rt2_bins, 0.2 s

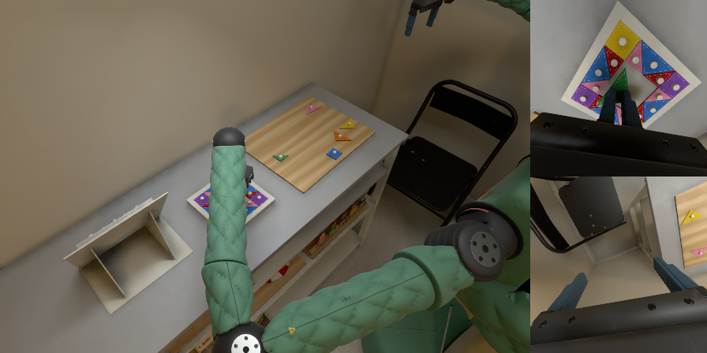R 698 -324 307, 0 0 -100, 0 100 0, 110. L 611 532 67, 0 0 -100, 83 56 0, 11. Camera 5 847 912, 54 -38 -75, -58 -81 -1

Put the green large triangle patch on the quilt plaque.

0 128 128 128 128 128 128 0 128 129 118 127 130 127 236
